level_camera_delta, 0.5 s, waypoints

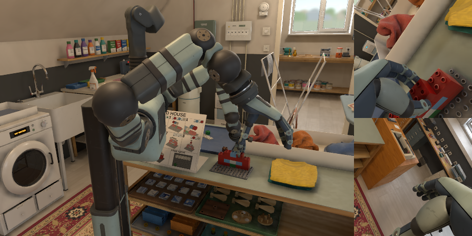R 196 260 598, 0 100 0, 99 0 -12, 81, tips 13 -10 103, 18 89 104, 3 90 105, -11 90 102. L 306 617 1276, -1 100 -1, -49 -2 -87, 29, tips 13 -17 104, 20 -58 105, 4 -58 105, -8 -36 47. Base. Camera 701, -1 31 95, 100 2 0

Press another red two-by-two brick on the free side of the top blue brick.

R500500500 L501482500500500500515t500508500i500491500m500491500r500502505 B500500500
